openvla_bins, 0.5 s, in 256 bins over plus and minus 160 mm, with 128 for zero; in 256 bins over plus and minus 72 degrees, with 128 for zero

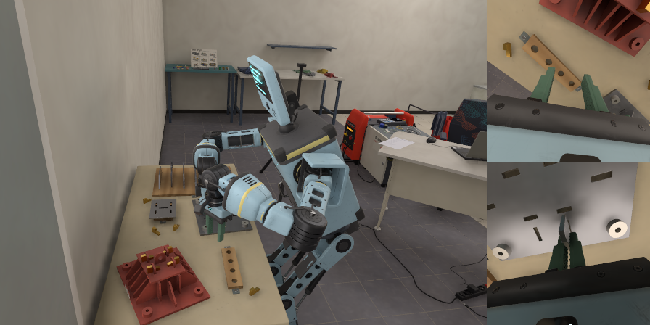R -161 203 1462, -5 91 40, 26 40 -88, 6. L -95 236 1133, -5 92 39, -70 -32 64, 44. Base. Camera 1677, 5 -92 -40

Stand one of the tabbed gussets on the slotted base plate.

126 138 132 127 128 129 1 128 128 128 128 128 128 102 128 128 128
